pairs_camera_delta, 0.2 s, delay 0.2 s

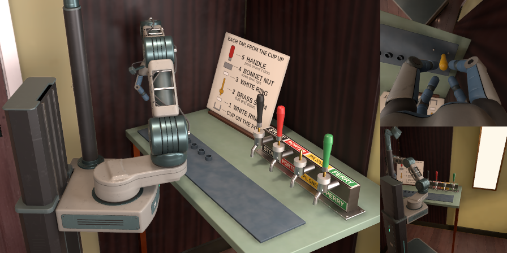R -137 -115 2053, 2 89 46, 0 -46 89, 40, tips 0 -29 157, 29 0 158, 0 29 158, -29 0 158. Base. Camera 1011, -2 -89 -46

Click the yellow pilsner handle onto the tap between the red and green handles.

position x=+0 y=+7 z=+3 rotation rx=+0.1 ry=+0.0 rz=+0.1 thumb thumb_x=+0 thumb_y=+0 thumb_z=+0 index index_x=+0 index_y=+0 index_z=+0 middle middle_x=+0 middle_y=+0 middle_z=+0 ring ring_x=+0 ring_y=+0 ring_z=+0 | base forward=+0 left=+0 turn_left=+0.0
